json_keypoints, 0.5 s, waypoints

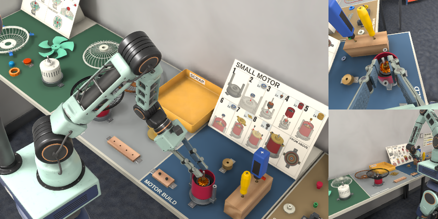R 432 -204 143, 21 -73 -65, -96 -28 1, 25. Base. Camera -315 -905 1418, 46 55 -70, 76 -65 -1
{"arm": {"points": [406.7, -117.2, 220.9, 453.4, -198.1, 142.4, 410.4, -210.8, 142.7]}, "base": [0.0, 0.0, 0.000]}

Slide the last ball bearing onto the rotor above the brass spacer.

{"arm": {"points": [451.3, -115.2, 259.3, 500.3, -194.6, 179.8, 452.5, -208.6, 180.0]}, "base": [0.1, -0.6, 0.000]}
